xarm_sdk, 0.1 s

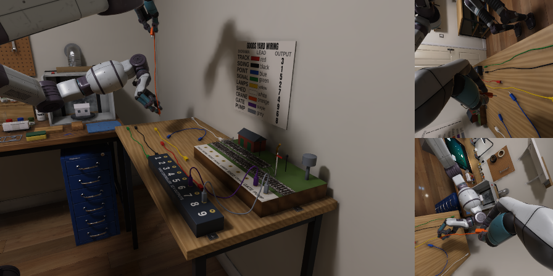R 736 372 498, 35 26 -90, -58 81 0, 0, tips 23 46 153, 26 72 155, 9 56 79. L 748 415 147, 55 -43 -71, 70 70 11, 0, tips 20 -44 152, 26 -70 155, 9 -54 87. Base. Camera 417 -832 445, 41 85 -33, 90 -43 1
right.set_servo_cartesian([735.6, 371.8, 497.6, 179.9, 25.8, -144.4])
right.set_gripper_position(0)
right.move_thumb(22.7, 45.9, 152.9)
right.move_index(25.6, 71.9, 154.7)
right.move_middle(8.9, 56.2, 78.6)
left.set_servo_cartesian([747.6, 414.6, 147.2, 170.8, 43.8, 128.7])
left.set_gripper_position(0)
left.move_thumb(20.1, -44.3, 152.4)
left.move_index(26.4, -69.7, 154.9)
left.move_middle(8.8, -54.0, 86.6)
base.move(0.0, 0.0, 0.0)

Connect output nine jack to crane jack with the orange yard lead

right.set_servo_cartesian([735.2, 370.9, 497.2, 179.9, 25.9, -144.4])
right.move_thumb(27.3, 66.0, 145.9)
right.move_index(28.1, 51.1, 146.6)
right.move_middle(8.9, 56.2, 78.5)
left.set_servo_cartesian([748.0, 414.3, 147.7, 170.9, 43.7, 128.8])
left.set_gripper_position(1)
left.move_thumb(23.9, -64.0, 145.5)
left.move_index(28.4, -49.5, 146.7)
left.move_middle(8.8, -53.9, 84.0)
base.move(-0.1, 0.1, 0.0)
